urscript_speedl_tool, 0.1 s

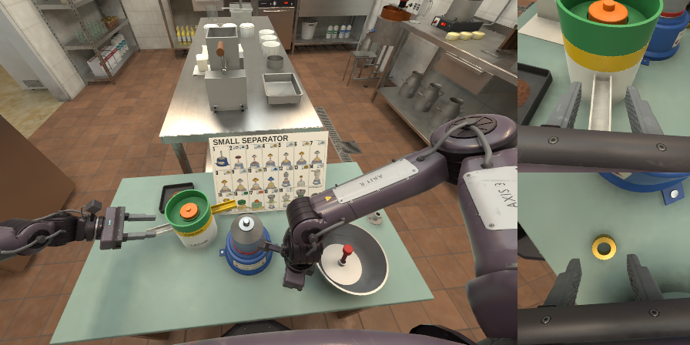R 96 644 171, 0 100 0, 25 0 97, 50. L -331 586 293, 82 50 29, 34 0 -94, 48. Base. Camera 714, 0 75 66, 100 0 0

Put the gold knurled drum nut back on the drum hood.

speedl(in_tool([-0.001, -0.001, 0.052, 0.00, 0.00, 0.00]), a=5) # right
rq_move(140) # right
speedl(in_tool([0.000, 0.000, 0.000, 0.00, 0.00, 0.00]), a=5) # left
rq_move(144) # left
set_base([0.000, 0.000, 0.00])
